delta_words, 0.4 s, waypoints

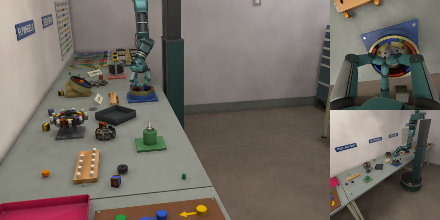R -153 472 1673, -5 100 -7, 58 8 81, 6, tips 0 -12 136, 10 6 136, -10 6 136. Base. Camera 1321, -1 34 94, 100 2 0

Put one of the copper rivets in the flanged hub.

R down 17 near 1 tipaway 0 close 6t500504498i494497496m506497496 B500500500
